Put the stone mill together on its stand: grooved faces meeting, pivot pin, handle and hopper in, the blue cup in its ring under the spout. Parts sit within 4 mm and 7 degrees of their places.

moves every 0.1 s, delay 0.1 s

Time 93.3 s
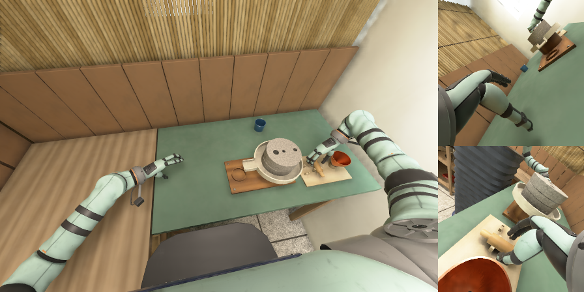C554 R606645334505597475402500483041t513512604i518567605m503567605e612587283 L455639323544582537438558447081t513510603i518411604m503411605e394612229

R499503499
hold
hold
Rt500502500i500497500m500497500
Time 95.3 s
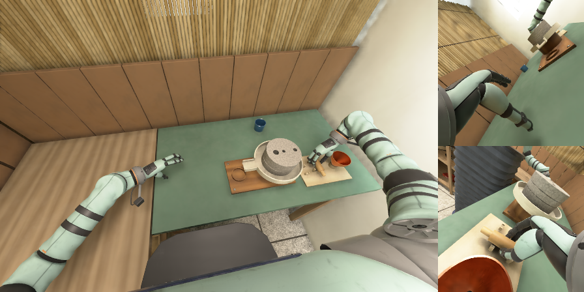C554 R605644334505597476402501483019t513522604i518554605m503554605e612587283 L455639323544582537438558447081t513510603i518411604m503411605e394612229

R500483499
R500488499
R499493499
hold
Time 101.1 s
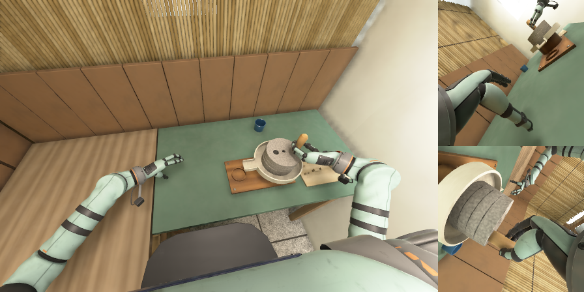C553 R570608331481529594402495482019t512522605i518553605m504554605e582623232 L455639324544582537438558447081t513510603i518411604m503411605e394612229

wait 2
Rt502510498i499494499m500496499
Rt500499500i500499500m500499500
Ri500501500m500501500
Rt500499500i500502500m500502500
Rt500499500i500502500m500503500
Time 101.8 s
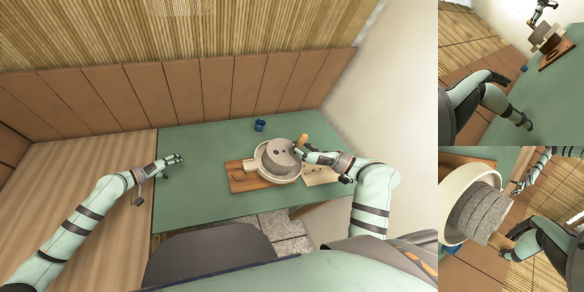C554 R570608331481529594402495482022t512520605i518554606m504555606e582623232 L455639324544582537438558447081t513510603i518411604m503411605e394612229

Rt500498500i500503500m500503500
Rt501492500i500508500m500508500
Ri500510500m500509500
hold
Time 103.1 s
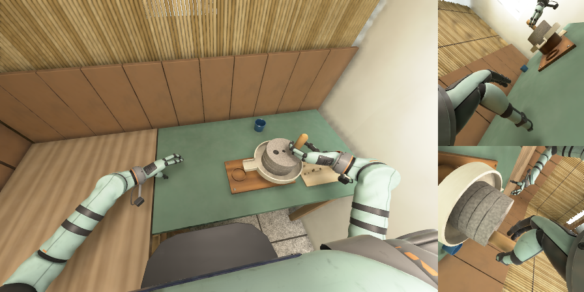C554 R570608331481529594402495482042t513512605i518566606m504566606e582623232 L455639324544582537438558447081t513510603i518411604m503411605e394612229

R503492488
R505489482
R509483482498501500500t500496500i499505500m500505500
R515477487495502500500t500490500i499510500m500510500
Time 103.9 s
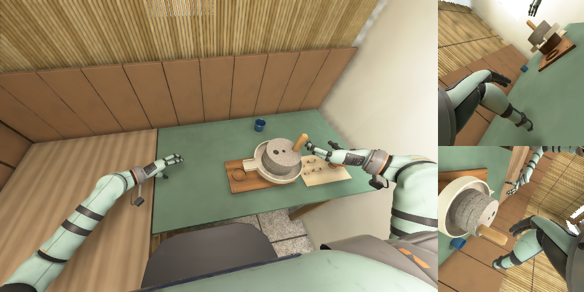C553 R581596323486541590401494488071t513497605i518581606m504581606e599613227 L455639324544582537438558447081t513510603i518411604m503411605e394612230

R536514509485506499500e522483507
R536523509486507499500
R535529509486507499500
R535531509485507499500
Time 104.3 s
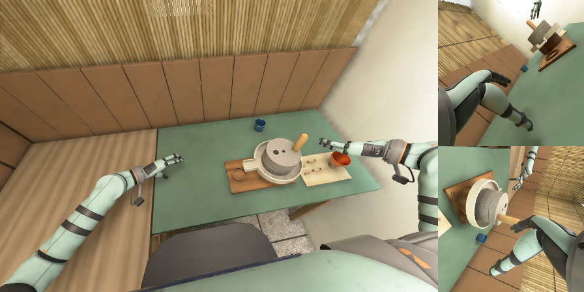C554 R598602327495560580400494498080t513490603i518587605m503589605e610605231 L455639324544582537438558447081t513510603i518411604m503411605e394612229

R536531509485507498500
R536532510485506498500
R534531509486506498500
R531530508487506498500
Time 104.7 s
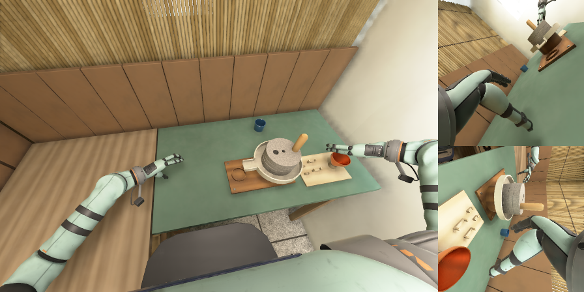C554 R614617331502577564400496509080t513489603i518587605m503589605e616599237 L455639324544582537438558447081t513510603i518411604m503411605e394612229

R525525507489505498500
R517517504492504498500
R509509501
R502503499499501499500
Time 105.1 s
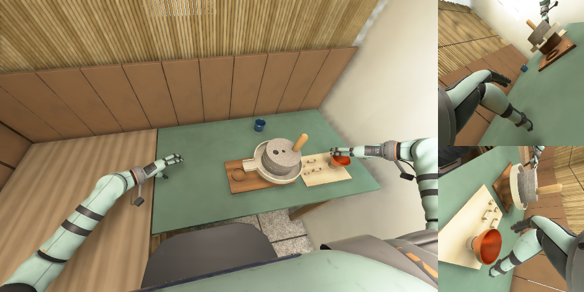C554 R626629334508586550401499516080t513489603i518587605m503589605e618596245 L455639324544582537438558447081t513510603i518411604m503411605e394612229

R499499499
hold
hold
hold
hold
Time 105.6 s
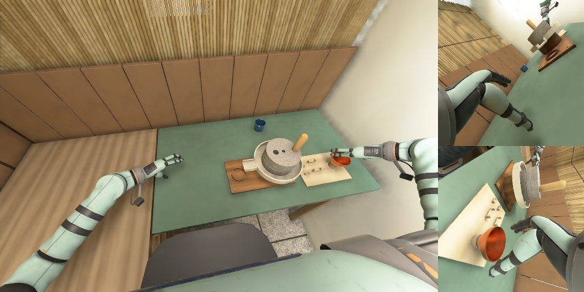C554 R627630334509587549401500517080t513489603i518588605m503589605e618596246 L455639324544582537438558447081t513510603i518411604m503411605e394612229

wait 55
R499502499
R498507499
R498511499
R499513499e492509503
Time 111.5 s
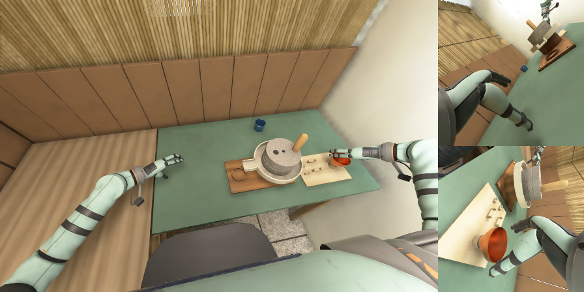C554 R627632334509587549401500517080t513489603i518588605m503589605e618597246 L455639324544582537438558447081t513510603i518411604m503411605e394612229

R499510499
R500505499
hold
hold
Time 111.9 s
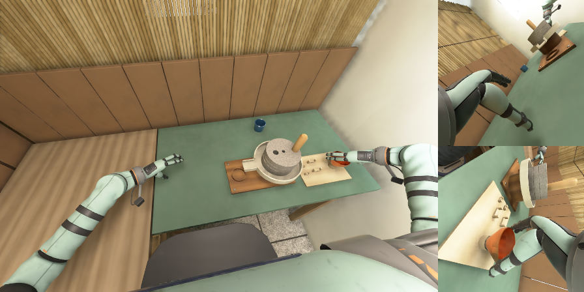C554 R627637334509587549401500517080t513489603i518588605m503589605e615600247 L455640324544582537438558447081t513510603i518411604m503411605e394612229

R499498499t500508501i500497501m500497500
Rt500510501i500495500m500495500
Rt500509501i500495500m500494500
Rt500507500m500494500
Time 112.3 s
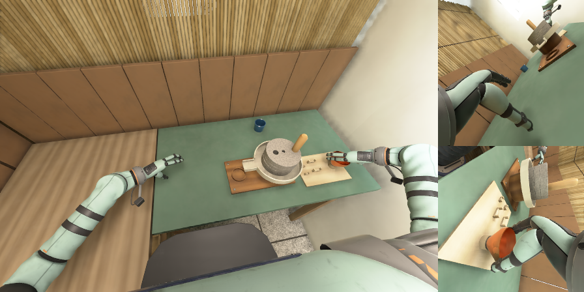C554 R627637334509587549401500517075t513497604i518583606m504586605e615600247 L455640324544582537438558447081t513510603i518411604m503411605e394612229

Rt500501500i500505498m500494500
Rm500495500
Rm500495500
Rm500495500
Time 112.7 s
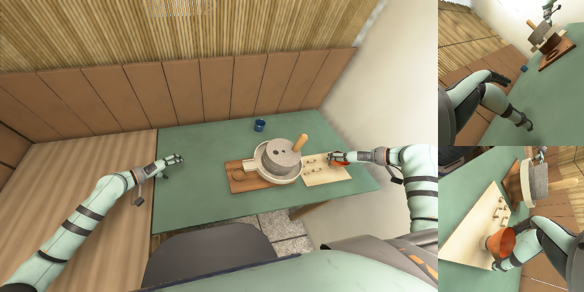C554 R627637334509587549401500517071t513498604i517584606m504579605e615600247 L455640324544582537438558447081t513510603i518411604m503411605e394612229

Rt500505501i500502500m500499501
Rt500512501i500498500m500499500
Rt500517501i500495501m500497500
Ri500493502m500494500
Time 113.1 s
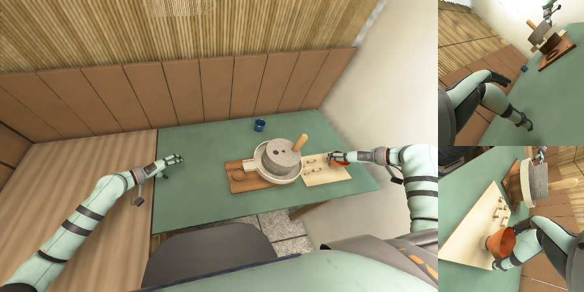C554 R627637334509587549401500517068t513501605i517583606m503580605e615600247 L455640324544582537438558447081t513510603i518411604m503411605e394612229

R499497499t500514500m500491499
R499494499i500494501
R499489499t500513500
R499484499m500492500
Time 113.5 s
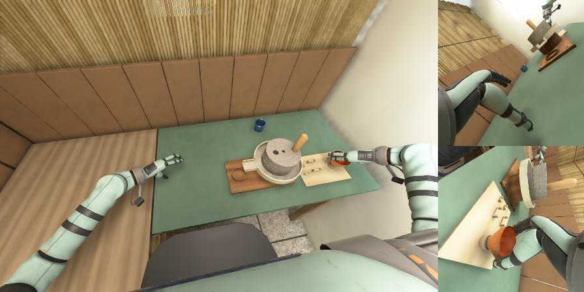C554 R626636334509587549401500517066t513502605i518581607m503580605e615600247 L455640324544582537438558447081t513510603i518411604m503411605e394612229

R499481499
R500483499
R500487499
R499492499
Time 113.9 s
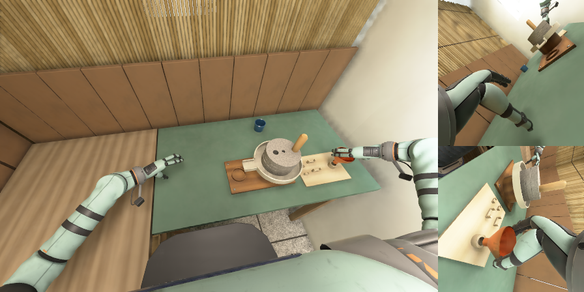C554 R627630334509587549401500517065t513502605i518580607m503580605e618597246 L455640324544582537438558447081t513510603i518411604m503411605e394612229

R499496499
hold
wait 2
R494492498500498500500
R487484498500497500500
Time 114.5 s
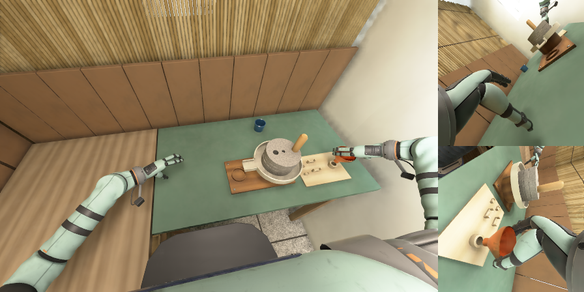C554 R627629334509587549401500517065t513502605i518580607m503580605e618596246 L455640324544582537438558447081t513510603i518411604m503411605e394612229

R479474497500495500500
R472465497500493501500
R467460497500492501500
R465458496499492500500
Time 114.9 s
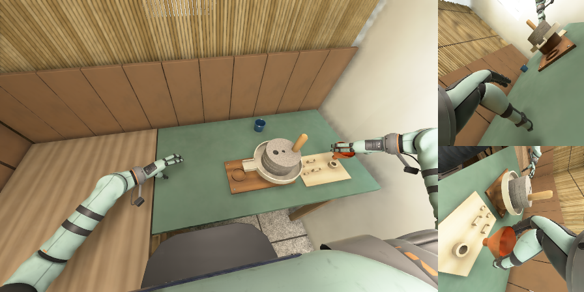C554 R618618334505587549400500510065t513502605i518580606m503580605e621592244 L455640324544582537438558447081t513510603i518411604m503411605e394612229

R465457496499491501500
R465457496500491501500
R465457496500492501500e508481512
R465457497499491501500e508478515
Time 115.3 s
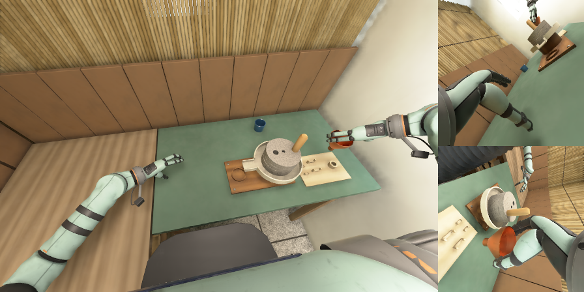C554 R602600332499587549400501497065t513502605i518580606m503580605e626582246 L455640324544582537438558447081t513510603i518411604m503411605e394612229

R464458497499491501500
R463460496500491501500
R460467496500490501500
R457476496500489501500
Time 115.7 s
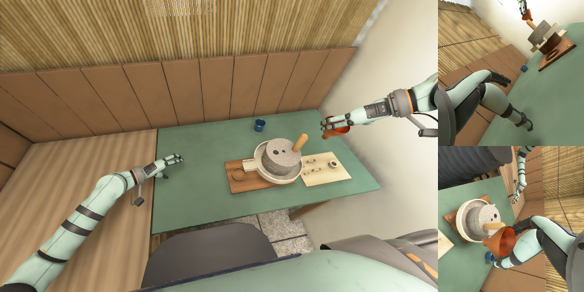C554 R587583331493588547401500484065t513502605i518580606m503579605e630571253 L455640324544582537438558447081t513510603i518411604m503411605e394612229

R453487495499489501500
R451498495499488501500
R456511496500489501500
R463521496500491501500
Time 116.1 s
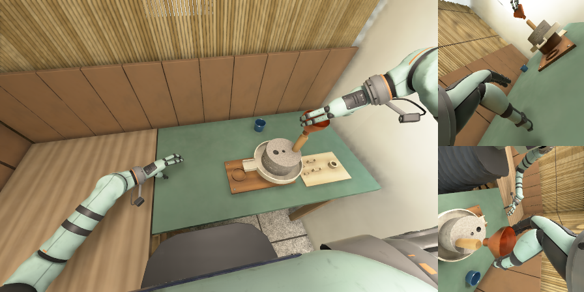C554 R566578330485589544405500468065t513502605i518580606m503579605e629564264 L455640324544582537438558447081t513510603i518411604m503411605e394612229

R472530497500493501500
R481536497500495501500
R490533498
R496525498t499514500i499497501m501492500
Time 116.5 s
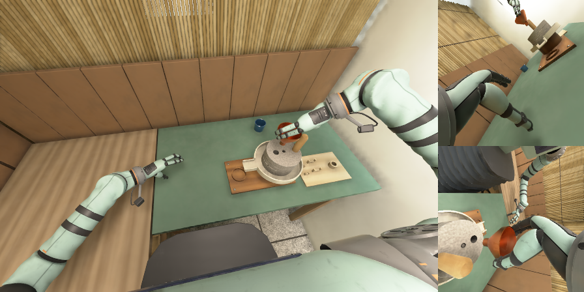C554 R553591329480589541409499458065t513502605i518580607m503579605e625573269 L455639323544582537438558447081t513510603i518411604m503411605e394612229

R499516498
R500508498e497511497
R499503499e497507500
hold
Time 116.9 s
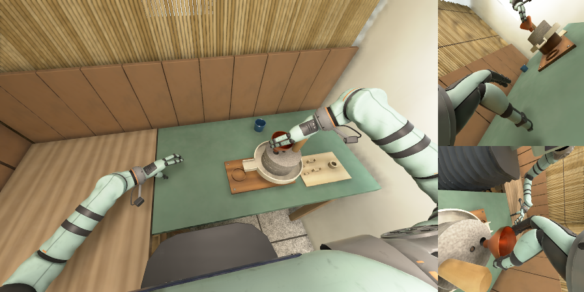C554 R552600328479589541410499457066t512502605i517582606m503580605e624579267 L455639323544582537438558447081t513510603i518411604m503411605e394612229

hold
hold
hold
R500498499499500500500
R500497499497500499500
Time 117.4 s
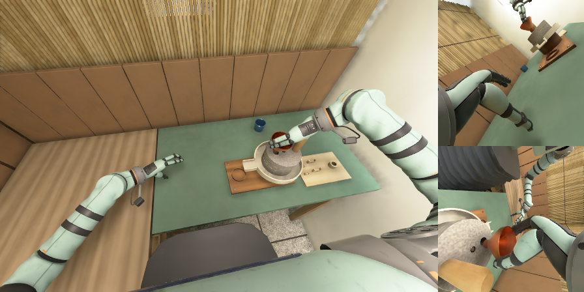C554 R552600328479589541410499457066t512502605i517582606m503580605e623580267 L455639323544582537438558447081t513510603i518411604m503411605e394612229

R500497499496500498500
R500499499496500499500
R500501498
R500502498
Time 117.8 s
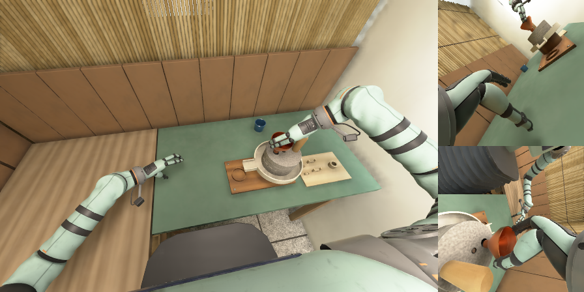C554 R553601328481591536410498457066t512502605i517582606m503580605e624578269 L455639323544582537438558447081t513510603i518411604m503411605e394612229

R500503498
R499503499
R499504499t502513500i500495501
R500506500
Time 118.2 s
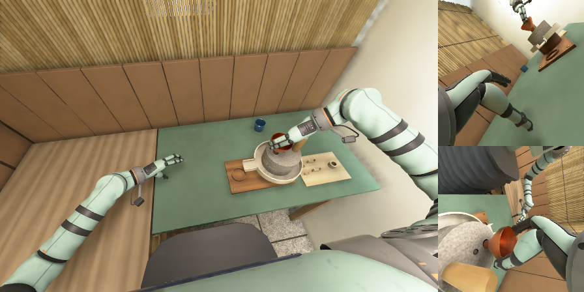C553 R552602328480591536410497457066t511502605i517582606m503580605e623578269 L455639324544582537438558447081t513510603i518411604m503411605e394612229

R500507501
R501507501500500499500
R501506500i499491502m501494500
R501503499
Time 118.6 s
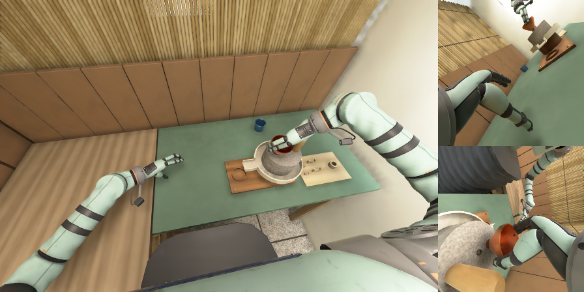C554 R552605328481591536410497457065t514503605i517584606m503578605e623580269 L455640324544582537438558447081t513510603i518411604m503411605e394612229

R501501499
hold
Rt498512500i500491502
hold
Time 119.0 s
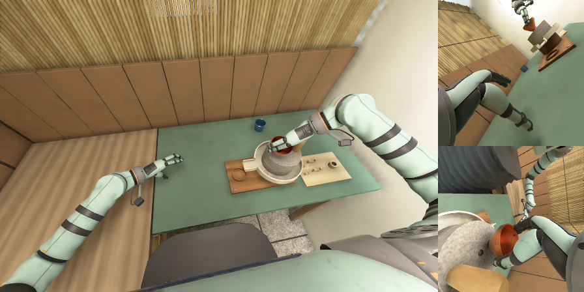C554 R552606328481591536410497457065t514503605i517584606m504578606e623581269 L455639324544582537438558447081t513510603i518411604m503411605e394612229

hold
Ri500492502
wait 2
R501500500499500499500i500491502
R501501501
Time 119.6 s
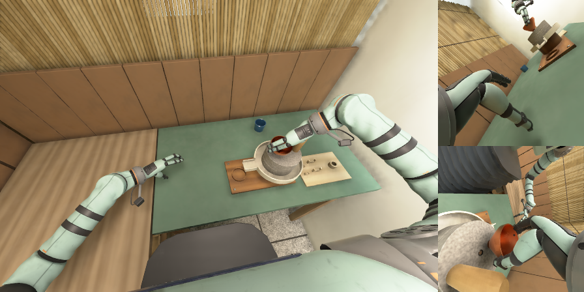C554 R552606328480591535410497457065t513503605i517584606m504578606e623581269 L455639324544582537438558447081t513510603i518411604m503411605e394612229

R501502502498500499500
R501502502497500499500
R501502502497500500500
R500502502498500500500
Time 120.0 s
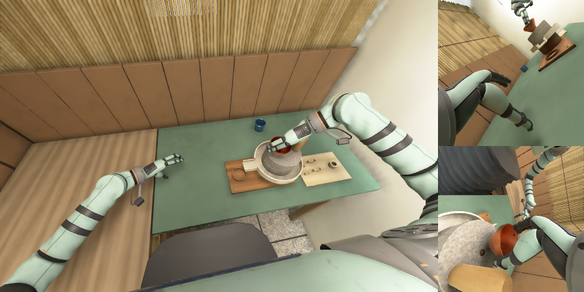C554 R552607329481593531410496457065t513503605i517584606m504578606e622580270 L455640324544582537438558447081t513510603i518411604m503411605e394612229

R500501501499500499500
hold
hold
Ri500490502
hold
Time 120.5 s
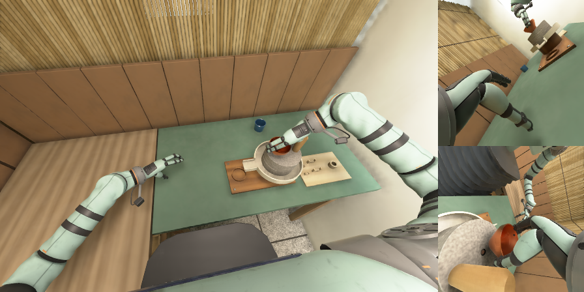C554 R552608329481594529410495458065t513503605i517584606m504578606e622580272 L455639324544582537438558447081t513510603i518411604m503411605e394612229

hold
Rt499506500i500496501m500497500
Rt499500500i500501500m500499500
Rt500499500i500501500m500501500
Rt500498500i500501500m500502500
Rt500498500m500502500
R500499499500500500500t500498500m500503500
Rt500489499i500501500m500509500
Ri501502499m500509500
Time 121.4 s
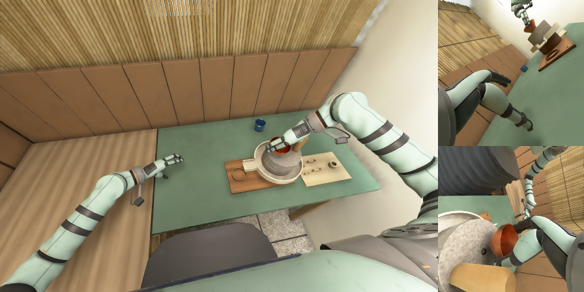C554 R552608329481594529410495458071t513500604i517586605m504581606e622580271 L455639324544582537438558447081t513510603i518411604m503411605e394612229

Ri501503499
R500498499
R500498499
hold
hold
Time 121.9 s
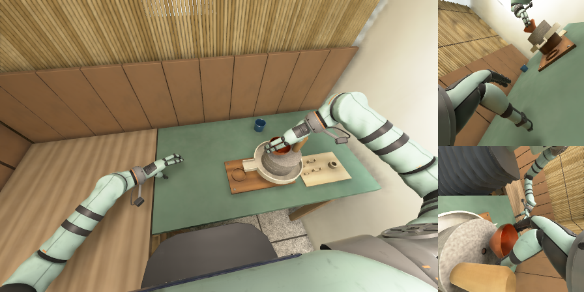C554 R552608329481594529410495458080t513490603i518589604m504589606e622580271 L455639323544582537438558447081t513510603i518411604m503411605e394612229

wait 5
R500496499
R500492499
R499486499
R499478499
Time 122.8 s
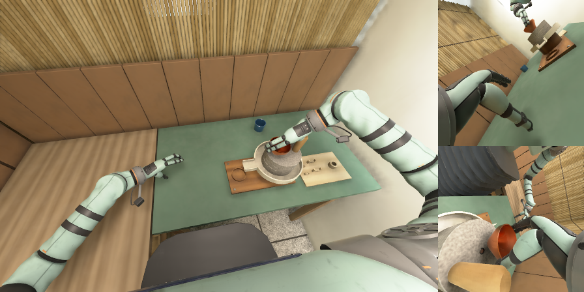C554 R552606329481594529410495457080t513490603i518589604m504589606e622579272 L455639323544582537438558447081t513510603i518411604m503411605e394612229

R500470499t500504501i500495501m500495499
R500465499t500508502i500497501m500499500
R499468499t500504501i500497501m500499500
R499476499i500499500m500498500
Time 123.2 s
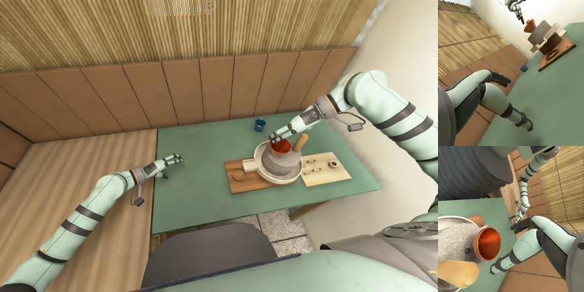C554 R552593330481594530410495458079t513494605i518586605m504587605e624571274 L455639323544582537438558447081t513510603i518411604m503411605e394612229

R500485499
R500493499
hold
hold
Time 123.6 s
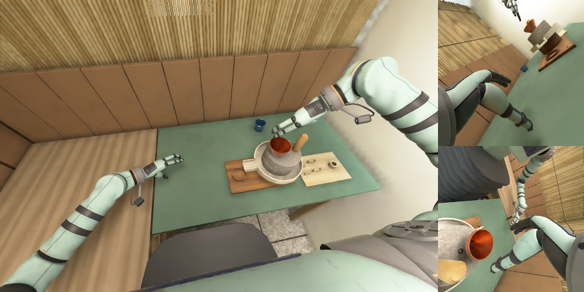C554 R552588330481594529410495458077t513494605i518585605m504585605e624567276 L455639323544582537438558447081t513510603i518411604m503411605e394612229

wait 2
R500499501
R500501511502501503500
R499505528505504508500e493516506
R500512547509506512500e488521511
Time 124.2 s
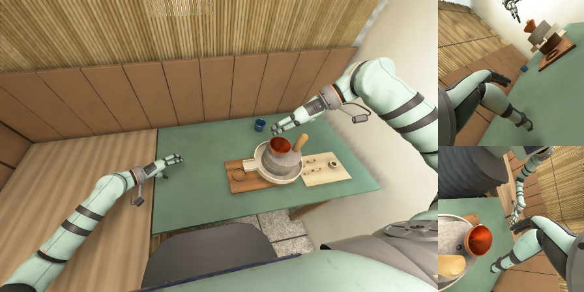C554 R552589334478592532409493459077t513494605i518585605m504585605e623569277 L455639324544582537438558447081t513510603i518411604m503411605e394612229

R502521563513508514500e482527515
R504533572516511512500e477530517
R505546574517513508500e472531519
R504556568517513503500e468530519
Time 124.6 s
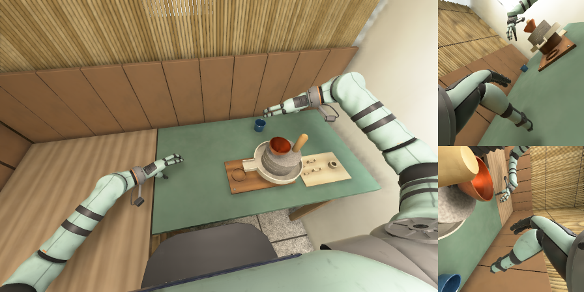C554 R553601363467579551407482468077t513494605i518585605m504585605e615580283 L455639323544582537438558447081t513510603i518411604m503411605e394612229

R502562557516512497500e466527518
R501562543515510492500e468522515
R499554529512508490500e473517511
R498539517508505491500e479511508
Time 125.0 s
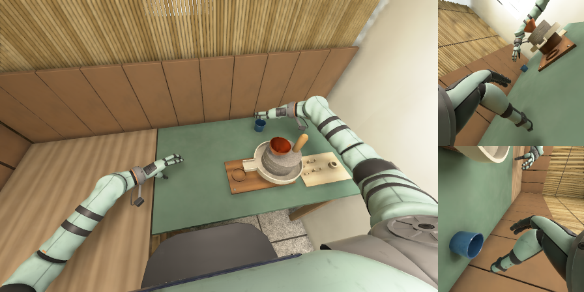C554 R554628387478567571403491479077t513494605i518585605m504585605e601591292 L455639323544582537438558447081t513510603i518411604m503411605e394612229

R499522508505503494500e488506505
R500508502e495502502
R500501500501501498500e499501501
R500498499e499500501
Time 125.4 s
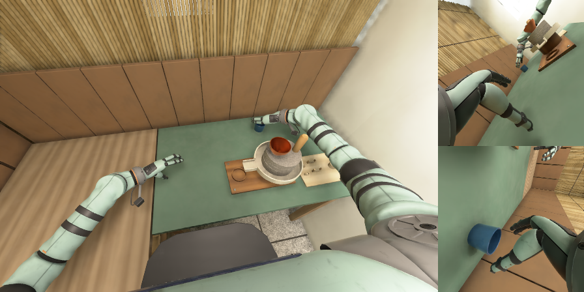C554 R554637391486564575402499482077t513494605i518585605m504585605e595594294 L455640323544582537438558447081t513510603i518411604m503411605e394612229

R500498499e499500501
hold
hold
hold
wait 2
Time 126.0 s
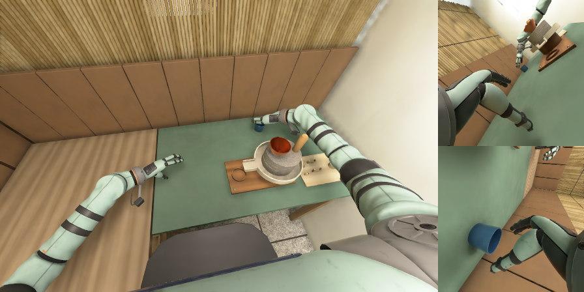C554 R554637391486564576402500482077t513494605i518585605m504585605e595594294 L455639323544582537438558447081t513510603i518411604m503411605e394612229

hold
R500502498
R500506498
R500511499
R500515499
